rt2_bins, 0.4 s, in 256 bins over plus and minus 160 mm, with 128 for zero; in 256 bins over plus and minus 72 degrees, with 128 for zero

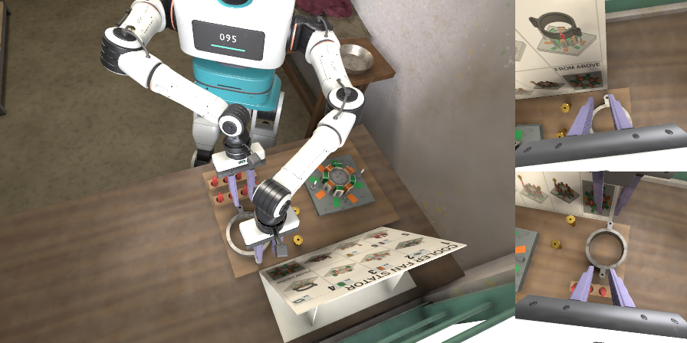R 504 124 106, 29 18 -94, 52 -85 0, 36. L 647 215 102, 12 8 -99, 53 -85 -1, 36. Base. Camera 892 172 900, -52 -3 -85, -17 98 8

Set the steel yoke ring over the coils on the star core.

0 127 129 128 128 128 128 183 127 129 128 128 128 128 184 128 128 125
